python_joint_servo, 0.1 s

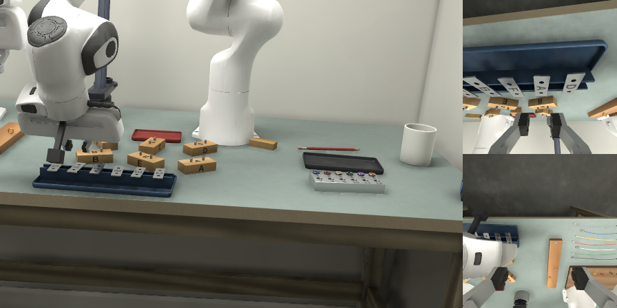R joints 22 3 5 128 0 49 27, 534 -120 246, 0 0 -100, 0 -100 0, 80. L joints 18 31 16 116 6 61 25, 459 50 80, -48 5 -87, -10 -100 0, 26. Camera 1575 332 438, -95 3 -30, 1 100 7
right.servo_j([0.383, 0.057, 0.087, 2.237, -0.007, 0.848, 0.474])
right.gripper.move(0.080)
left.servo_j([0.312, 0.535, 0.285, 2.019, 0.100, 1.062, 0.428])
left.gripper.move(0.026)

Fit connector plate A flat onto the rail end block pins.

left.servo_j([0.312, 0.556, 0.287, 2.012, 0.106, 1.054, 0.423])
